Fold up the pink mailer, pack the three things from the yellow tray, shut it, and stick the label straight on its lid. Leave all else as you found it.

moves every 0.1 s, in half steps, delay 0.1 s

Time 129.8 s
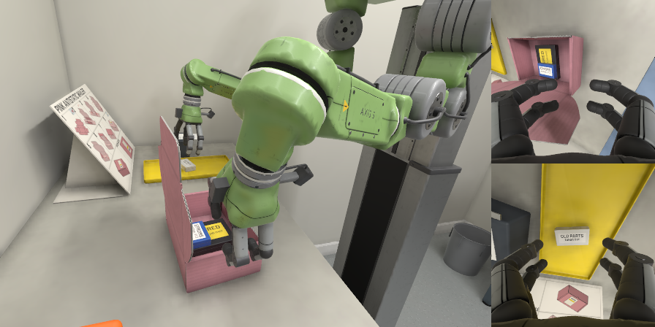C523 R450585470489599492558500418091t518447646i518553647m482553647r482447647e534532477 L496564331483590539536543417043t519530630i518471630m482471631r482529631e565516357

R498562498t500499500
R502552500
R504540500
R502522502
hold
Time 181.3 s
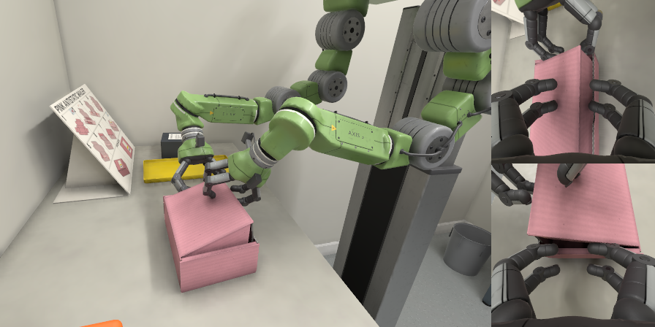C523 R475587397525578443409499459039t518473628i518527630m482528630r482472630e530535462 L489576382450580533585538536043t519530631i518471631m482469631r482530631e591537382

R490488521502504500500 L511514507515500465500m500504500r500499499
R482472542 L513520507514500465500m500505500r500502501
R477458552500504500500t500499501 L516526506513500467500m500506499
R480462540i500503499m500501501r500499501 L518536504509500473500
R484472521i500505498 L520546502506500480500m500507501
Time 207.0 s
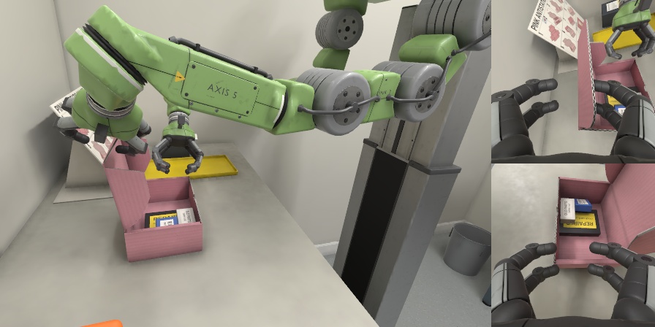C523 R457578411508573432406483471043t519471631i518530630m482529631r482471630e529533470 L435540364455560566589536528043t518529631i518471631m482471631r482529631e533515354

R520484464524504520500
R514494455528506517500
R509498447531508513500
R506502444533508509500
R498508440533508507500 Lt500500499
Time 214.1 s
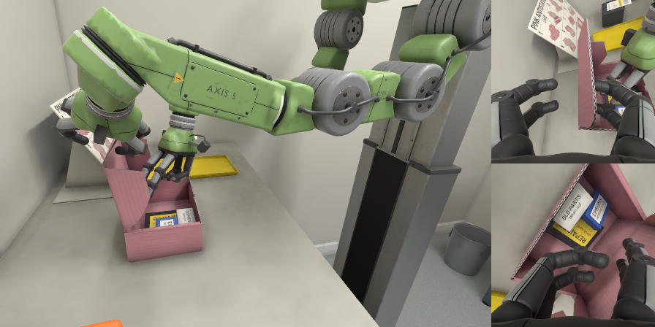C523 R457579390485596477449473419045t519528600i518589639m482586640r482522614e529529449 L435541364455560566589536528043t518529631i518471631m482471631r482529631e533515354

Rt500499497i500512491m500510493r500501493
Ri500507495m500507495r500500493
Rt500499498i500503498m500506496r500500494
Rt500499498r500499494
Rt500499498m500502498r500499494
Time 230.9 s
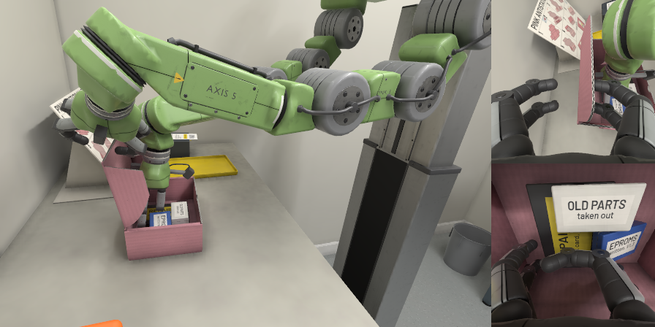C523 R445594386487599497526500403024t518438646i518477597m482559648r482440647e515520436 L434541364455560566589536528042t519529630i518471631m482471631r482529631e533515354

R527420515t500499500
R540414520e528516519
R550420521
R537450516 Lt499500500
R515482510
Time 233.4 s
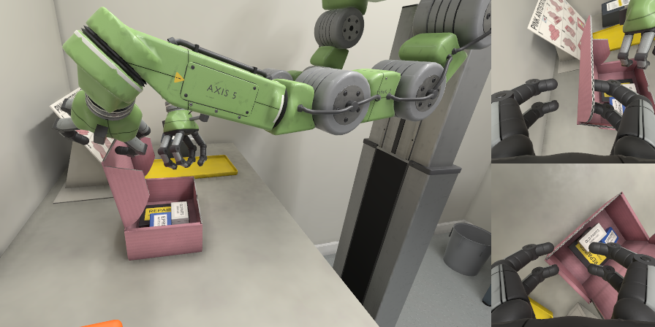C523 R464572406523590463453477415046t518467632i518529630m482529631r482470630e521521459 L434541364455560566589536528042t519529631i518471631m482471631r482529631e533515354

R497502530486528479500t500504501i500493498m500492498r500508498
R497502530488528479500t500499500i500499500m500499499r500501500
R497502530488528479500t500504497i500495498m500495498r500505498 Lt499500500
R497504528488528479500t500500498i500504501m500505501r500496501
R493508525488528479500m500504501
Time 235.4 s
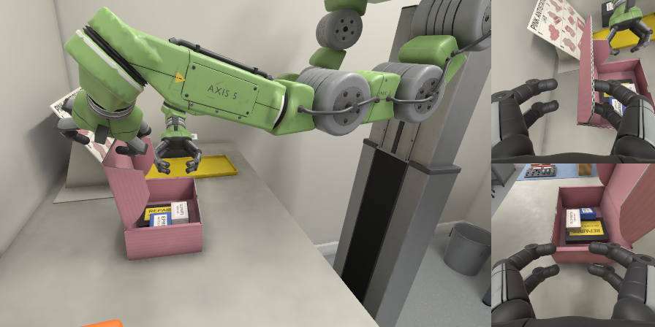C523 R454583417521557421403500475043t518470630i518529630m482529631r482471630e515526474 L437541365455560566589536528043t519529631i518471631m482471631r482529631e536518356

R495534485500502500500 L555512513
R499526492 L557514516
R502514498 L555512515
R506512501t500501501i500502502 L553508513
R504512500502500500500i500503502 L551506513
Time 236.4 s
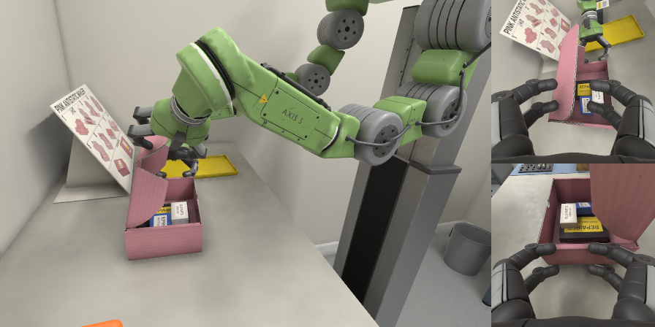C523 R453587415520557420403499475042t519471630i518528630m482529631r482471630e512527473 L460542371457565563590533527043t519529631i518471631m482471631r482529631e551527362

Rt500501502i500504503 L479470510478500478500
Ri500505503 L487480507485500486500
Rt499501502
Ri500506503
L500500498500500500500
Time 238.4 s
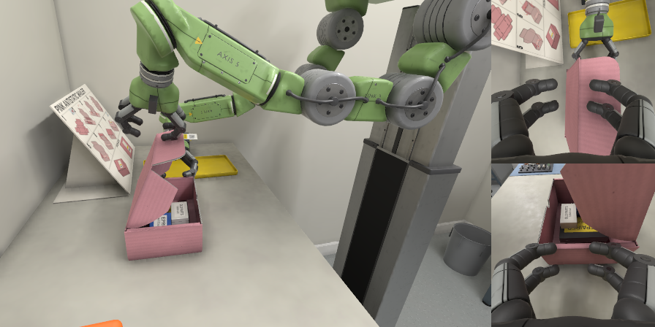C523 R452587415520557420403499475043t519471631i518530631m482529631r482471630e513527473 L449547393474586545596516524042t519529631i518471631m482471631r482529630e538519375

L539538508503500490500r500501500
L537540508503500492500
Rt499501500 L535542508503500492500
L531536507
L523530506499502508500r500501501
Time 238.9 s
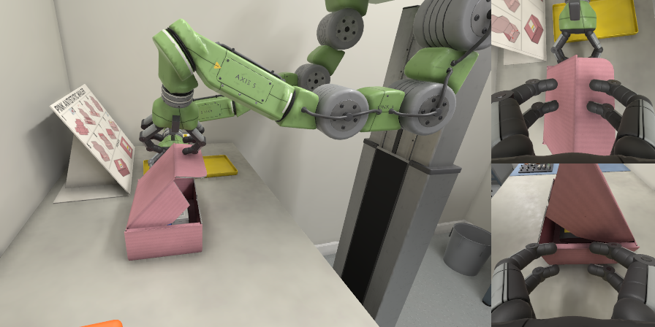C523 R453587415520557420403499475044t518471631i518530630m482529631r482471630e512527473 L459557396480586546596509525042t519529631i518471631m482471631r482529630e546525376

L516522504494502521500
Rt500502501i500505503 L514520503491500529500r500501501
L512520503493500533500
L512524501492500535500
L508526501490500537500
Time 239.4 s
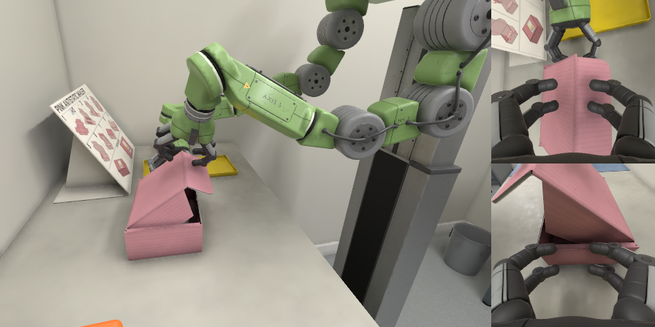C523 R452587415520557420403499476044t518471631i518530630m482529631r482471630e512527473 L463562397462582542592531523042t519529631i518471631m482471631r482530631e561538379

L506528501490500537500
L502530498492500535500
L496534498495500526500r500498501
Ri500504503 L490536495497500514500
L486536497500500504500r500497501
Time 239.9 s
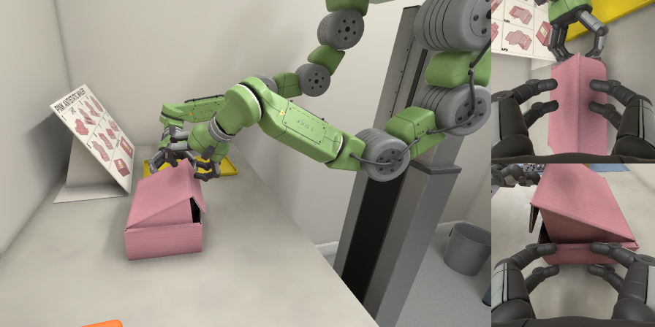C523 R452587415519557420403499476044t518472631i518532631m482529631r482471630e512527473 L464569397441572536580556520042t519529631i518471631m482471631r482532631e574547381

Ri500502503 L486534497500500498500
Rt500499500i500499502 L492522499502500496500r500497500
Ri500498502
Rt500499499 Lr500497501
Ri500497502
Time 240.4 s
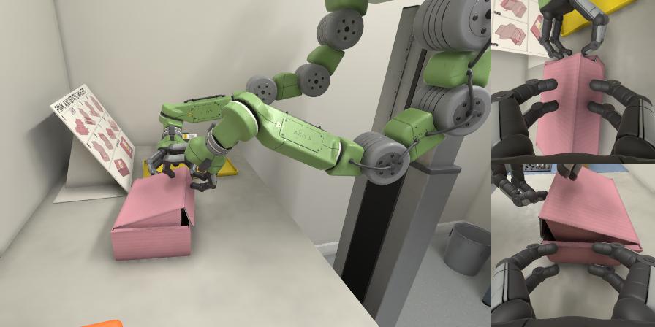C523 R452587415519557420403498476047t518471631i518534631m482529631r482471630e513527473 L463574396442573536581555521042t519529631i518471631m482471631r482530630e573548381

R510512501503500494500i500496501
R510510501505500486500i500495501
R512508499508500479500i500494501
R512510497506506480500i500493501
R514512497503512486500i500492501
R516514498505518494500e514508501 Le492512499
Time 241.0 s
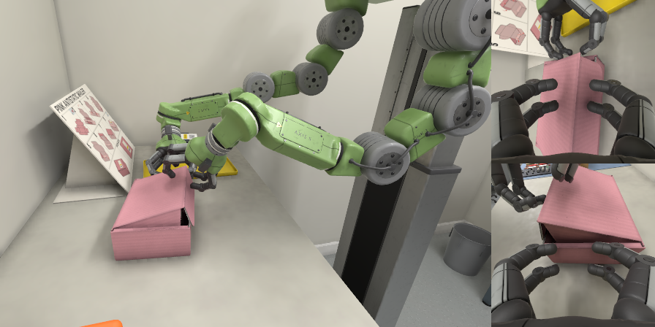C523 R452587414521557420402507480046t518471630i518532631m482529631r482471630e512526472 L463574396442573536581555521042t519529631i518471631m482471631r482530630e573548381

R515514495506518501500i500493501
R512516497503512508500i500495501
R510516499500506516500 L496500500
R508514501502500520500
R506510501504498520500t500499501i500498500
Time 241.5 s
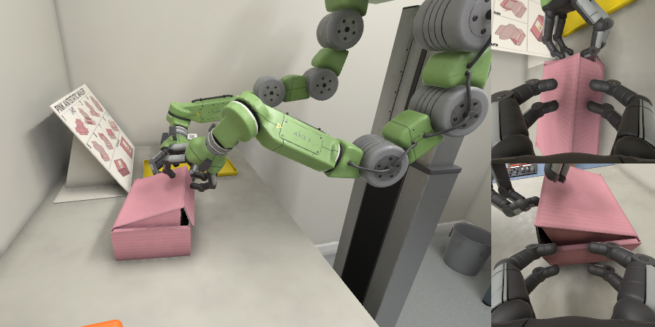C523 R452587414507558419400499491039t518472629i518527631m482529631r482471630e522529473 L463574396442572536581555521042t519529631i518471631m482471631r482529631e573549381

R504510498505490515500
R504512496506484505500i500503499
R504516498505488492500t500497503i500504499 Lr500499500
R506518501506494484500t500496504
R506516501503498486500 L496498500
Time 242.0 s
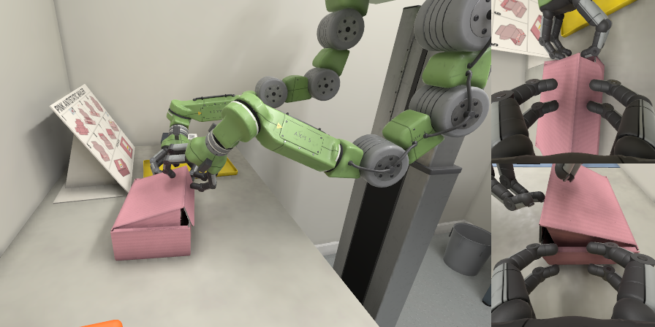C523 R452587413510561421401495483040t519472629i518528631m482529631r482471630e518527472 L463574396441572537581555521042t519529631i518471631m482471631r482529631e573549381

Rt500496504 L494494499
Ri500502501 L494490499
Ri500503502 L494486499
Rt500496503 L492486499
Rt500495503 L492488499
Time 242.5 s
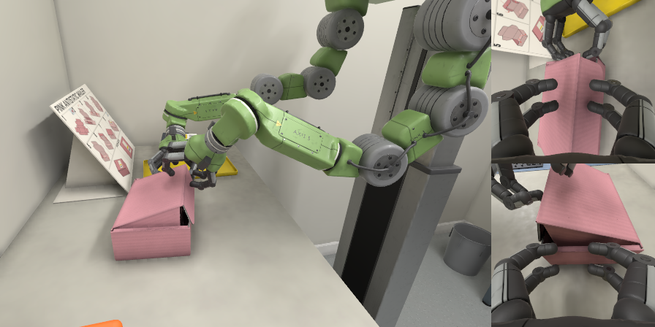C523 R452587413513561422402499483040t519472630i518528629m482529631r482471630e517526472 L462572396441572536581555521042t519529631i518471631m482471631r482530631e572549381

Ri500503502
Rt499495503
Rt499494504i500504503
hold
R508516501i500504503 L496500500500502500500
L494496499500510498500r500497500
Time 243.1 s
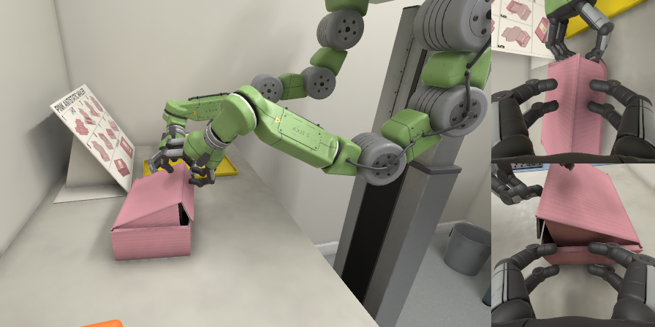C523 R452587413513561422401500483041t518471631i518528630m482529631r482471630e517526472 L462571396442573537581555520042t519529631i518471631m482471631r482530631e571548381

Ri500505502 L492490501503516494500
Rt500494503 L486490499503512488500
L482494498504506484500
Rt500493503 L482502496504502478500
Ri500506502 L484512496505500474500
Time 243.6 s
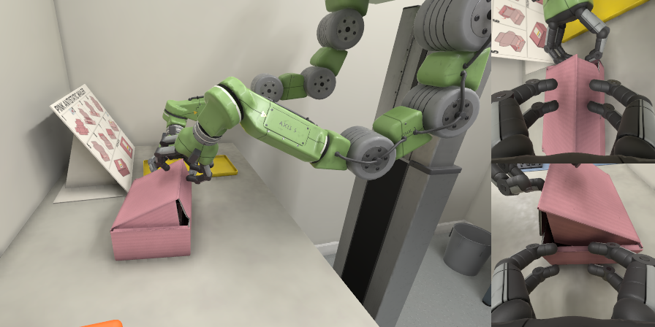C523 R452587413513561422401499483041t518471631i518528630m482529631r482471630e517526472 L460569396454578543588544515042t519529631i518471631m482471631r482530631e562543379

L484518496505500472500
L486520497505500472500
L488514497504500482500
Ri500507502 Lr500495499
Lr500494499
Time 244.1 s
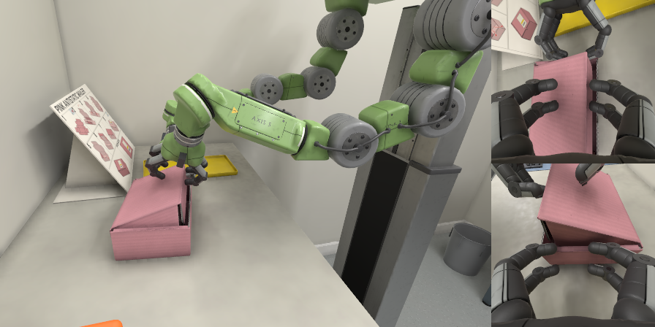C523 R452587413513561422401499483042t518471631i518529630m482529631r482471630e517526472 L458573396468583545595527517042t519529631i518471631m482471631r482532631e552538377

L498498500r500493499
L498500500
Rt500493503 L504510500499500506500r500493498
L510518501497500512500r500493498
L512520501497500514500r500493498
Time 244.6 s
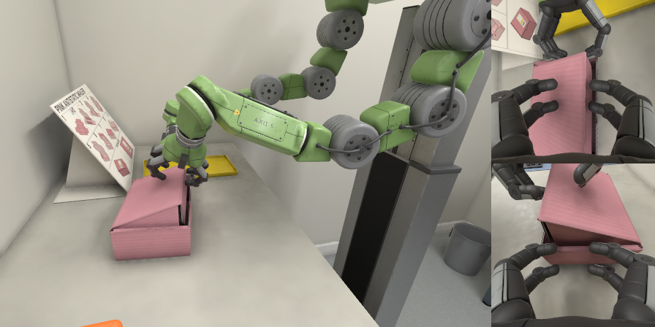C523 R452587413513561421401499483043t518471631i518530630m482529631r482471630e517526472 L459575396465583544594531517042t519529631i518471631m482471631r482530630e556540378

L508514501499502510500
L510508499502502498500
R508514501 L510502497503500486500
R508504503i500505503e508510501 L508500497501500486500r500495500
R507490509 Lr500498500
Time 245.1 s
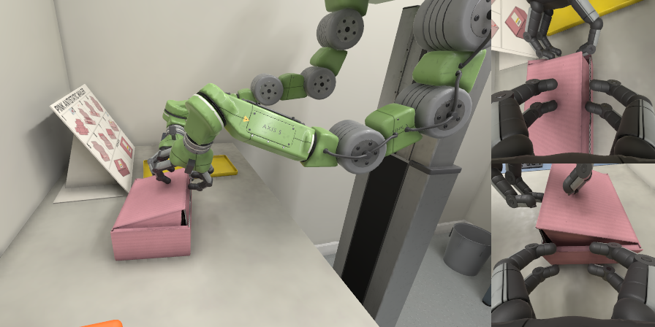C523 R452587414513561422401500483046t518469631i518531631m482529631r482471630e517527472 L462577396467583545594529516042t519529631i518471631m482469631r482526630e557541378

R504478522502500500500t500495503 Lm500503500
R499468534t500503499i500495498m500496499r500504499 Lr500500501
R499476526t500510496i500485494m500489496r500511496 Lm500503500r500501500
Rt500515494i500479490m500483493r500517493
Rt500513494i500482492 Lm500503499r500503500
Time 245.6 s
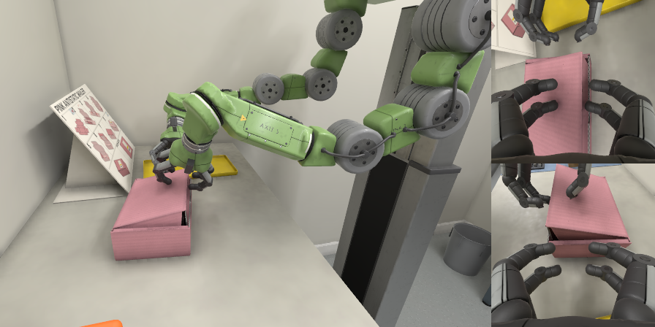C523 R452582419513561422401500483033t518473630i518522628m482521627r482480627e519525474 L462577396468583545595528516042t519529631i518471631m482470631r482526630e557541378

Rt500497500i500507502m500509503r500491503
Ri500513506
R504498500t500492503
Ri500507502 Lr500501500
hold
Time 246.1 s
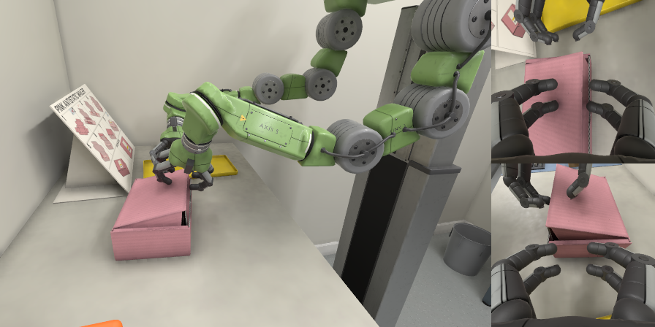C523 R452582419513561422401500483042t518471630i518528630m482529630r482471630e519525474 L462577396468584545595528516042t519529631i518471631m482471630r482529630e557541378

R502492502506500503500 L506504501503500492500
R499478506515502510500e517504496 L510510503504500482500
R499466508523502514500 L512516503505500474500
R501458510526502517500 L514522501505500470500
R499454512528502517500 L512524501505500474500m500502500
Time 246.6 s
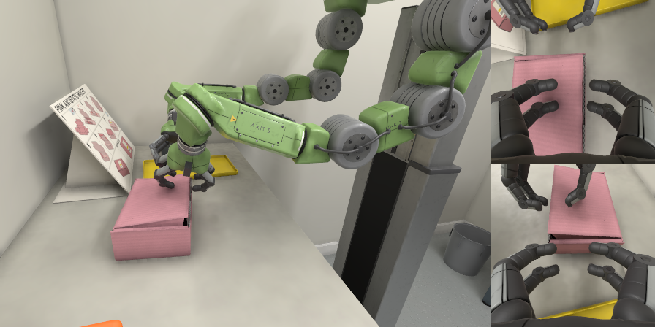C523 R451576421506573432402493484043t518471631i518529631m482529630r482471630e524525473 L464580397482586547598512517042t519529631i518471631m482471630r482529630e551537377

R499454514528502519500 L510524501504500484500
R499456512528502519500 L508520501501500492500
R499460510526502517500 Lm500501501
R499470508519502512500
Lm500501502
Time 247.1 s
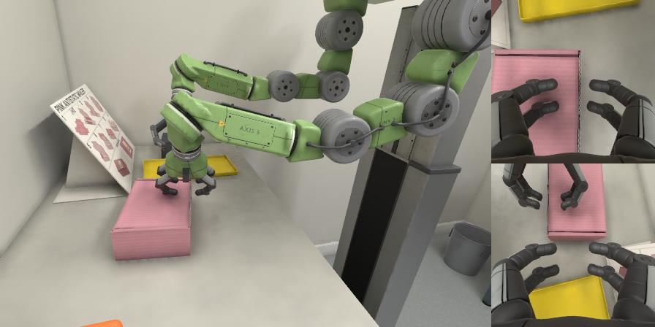C523 R450566425493586450403482483043t518471631i518530631m482529630r482471630e530522471 L465583397488587548599504516042t519529631i518471631m482471629r482529630e549535377

Lm500501503
hold
Lm500500503
hold
R502498498 Lm500499503
R502500496
Lm500498503
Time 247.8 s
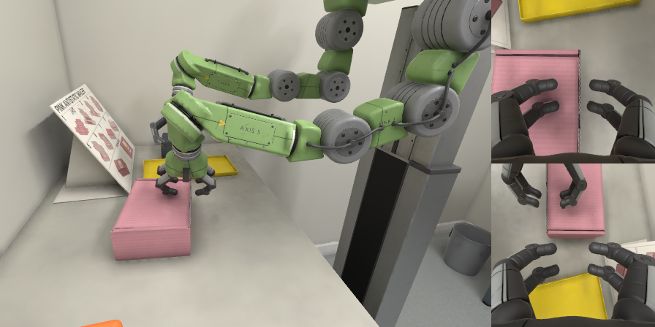C523 R450566425493587451403482483043t518471631i518530631m482529630r482471630e530522471 L465583397488587548599505517042t519529631i518471631m482472630r482529630e549536377

hold
hold
R500496498506502505500 L503490490498498498500t500495500i500505500m500504502r500495500
R498492496509502509500 L498468480494498497500m500504501
R497488494513504513500 L488450461488498501500t500495500i500505500m500505500r500495500
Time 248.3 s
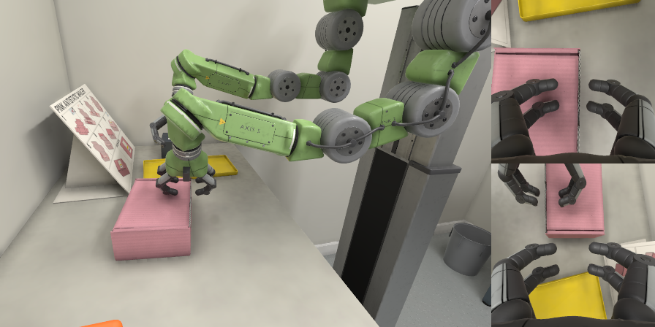C523 R450566424490588454403480483043t518471631i518530631m482529630r482471630e531522470 L465580395488588546598504517036t519526631i518474631m482473632r482526630e548534376

R497484494513504515500 L480444442478498502500i500505500m500506499r500495500
R497484494515504516500 L475448425472498501500t500498500i500505500m500506499r500495500
R496484496515506516500 L472452417468498503500t500498500i500505500m500506499r500495500
R496488496515506516500 L472458415466498503500t500497500i500505500m500505500r500495500
R495488493515504516500 L474460419466496503500t500497500i500505500m500505500r500495500
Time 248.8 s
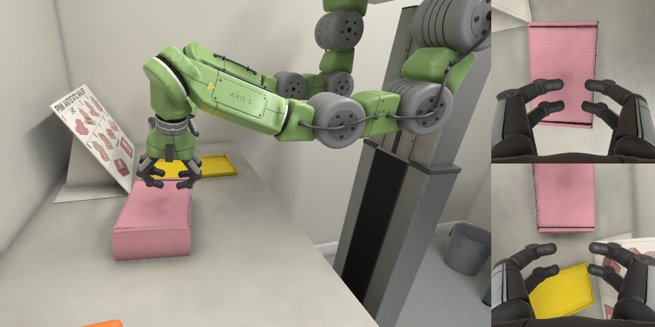C523 R448563423476591466406469485043t518471631i518530631m482529630r482471630e535523467 L458568375486596523598510517025t519522631i518481631m482481630r482520630e541525374

R496488496513504515500 L477464429470496501500t500496500i500505500m500505500r500495500
R498490498511504513500 L481470444476498502500t500496500i500505500m500505500r500495500
R500494498 L491482467t500496500i500505500m500505500r500495500
L499492488494500501500t500496500i500505500m500505500r500495500
Lt500496500i500505500m500505500r500495500
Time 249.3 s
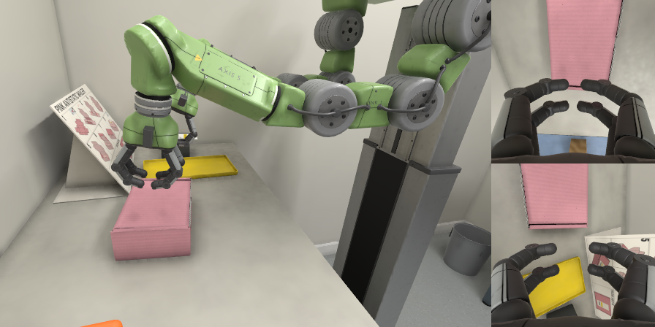C523 R446561422467591473409462484043t518471631i518530631m482529630r482471630e537524466 L454562362485599506598514517013t519516631i518488631m482488631r482513630e536521372

Lt500496500i500505500m500505500r500495500
Lt500495500i500505500m500505500r500495500
Lt500495500i500505500m500505500r500495500
L504498502t500495500i500504500r500496500
R502498502 L506498503t500495500
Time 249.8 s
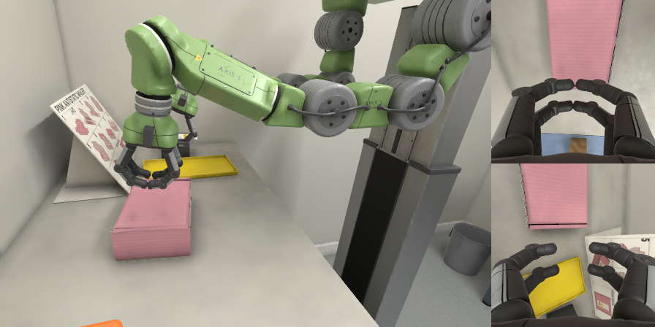C523 R446561422468591473409463484043t518471631i518530631m482529630r482471630e537524466 L454562363485599506598514517000t519509631i518494631m482494631r482507631e537521372

L506498503t500495499
Lt500498499i500504498m500504498r500496498
Lt500498498i500505497m500506497r500495497
hold
Lr500495497 B498500499
B489501497
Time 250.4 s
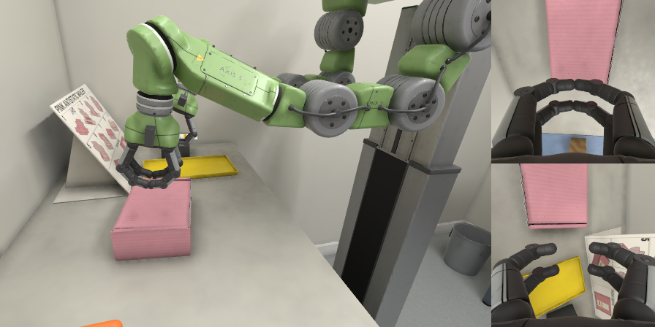C523 R446561423468591473409463484043t518471631i518530631m482529630r482471630e537524466 L454562363485599506598514517000t519507631i518495631m482494631r482506631e537521373

Li500504498 B475502495
Lm500504497 B461503492
B450503489
Lt500499498r500496497 B442504486
Li500503498r500496498 B437505486
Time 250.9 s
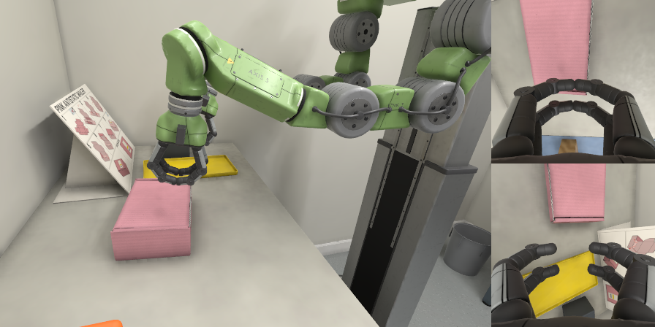C523 R467561431467591474408462487043t518471631i518530631m482529630r482471630e559524472 L472562372485599506598514513000t519508631i518495631m482494631r482506631e556521378

Lt500499499m500504498 B438505486
B443504487
Lm500503498r500497498 B452503488
B463503491
B477502495
